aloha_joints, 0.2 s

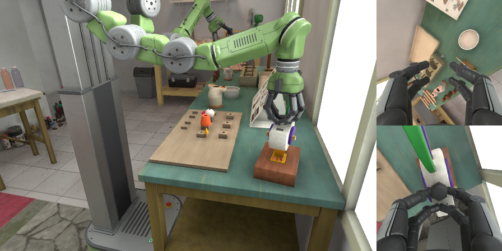R joints -2 46 19 43 52 -137 80, 673 -175 181, 1 0 -100, 89 -45 1, 23, tips 18 -20 145, 18 20 145, -18 5 141, -18 -5 141. L joints 63 -9 83 58 62 -125 21, 386 626 321, 49 30 -82, -70 -43 -57, 40, tips 18 28 146, 18 -28 147, -18 -28 146, -18 28 146. Torso joints 722. Base. Camera 611 -917 490, -27 87 -41, 96 28 -4
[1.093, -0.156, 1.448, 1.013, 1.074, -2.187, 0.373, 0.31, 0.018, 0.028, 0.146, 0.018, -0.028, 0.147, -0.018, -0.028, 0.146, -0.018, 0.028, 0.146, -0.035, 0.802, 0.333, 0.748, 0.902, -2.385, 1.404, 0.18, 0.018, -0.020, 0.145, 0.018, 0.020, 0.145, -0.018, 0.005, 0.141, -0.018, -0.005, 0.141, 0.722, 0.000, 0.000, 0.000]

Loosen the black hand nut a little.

[1.089, -0.153, 1.447, 1.011, 1.071, -2.186, 0.374, 0.32, 0.018, 0.028, 0.146, 0.018, -0.028, 0.147, -0.018, -0.028, 0.146, -0.018, 0.028, 0.146, -0.036, 0.842, 0.280, 0.738, 0.877, -2.361, 1.229, 0.07, 0.018, 0.009, 0.131, 0.018, -0.019, 0.124, -0.018, -0.018, 0.127, -0.018, 0.018, 0.127, 0.722, 0.000, 0.000, 0.000]
